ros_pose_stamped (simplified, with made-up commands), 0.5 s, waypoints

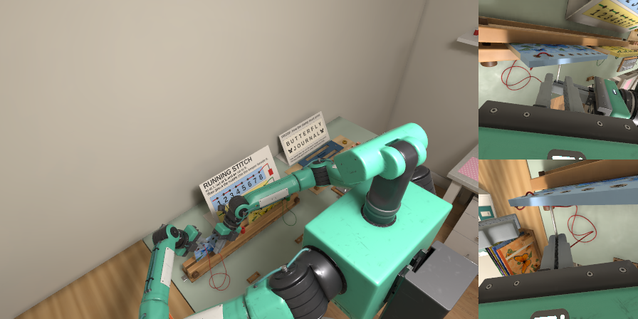R 523 198 141, -1 61 -79, 1 -79 -61, 3. L 564 239 182, 1 -61 -79, 0 -79 61, 18. Base. Camera -138 554 1279, 60 -45 -66, -63 -77 -5
right_pose: {position: {x: 0.5229, y: 0.1979, z: 0.1411}, orientation: {x: -0.947, y: -0.005, z: 0.003, w: 0.322}}
right_gripper: {position: 0.0026}
left_pose: {position: {x: 0.5636, y: 0.2390, z: 0.1816}, orientation: {x: 0.946, y: 0.002, z: 0.002, w: 0.324}}
left_gripper: {position: 0.0176}
base: {forward: 0.0000, left: 0.0000, turn_left: 0.000}

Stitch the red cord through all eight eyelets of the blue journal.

right_pose: {position: {x: 0.5626, y: 0.1989, z: 0.1403}, orientation: {x: -0.947, y: -0.005, z: 0.003, w: 0.322}}
right_gripper: {position: 0.0000}
left_pose: {position: {x: 0.6055, y: 0.2132, z: 0.1499}, orientation: {x: 0.946, y: 0.001, z: 0.001, w: 0.325}}
base: {forward: 0.0001, left: 0.0000, turn_left: 0.000}
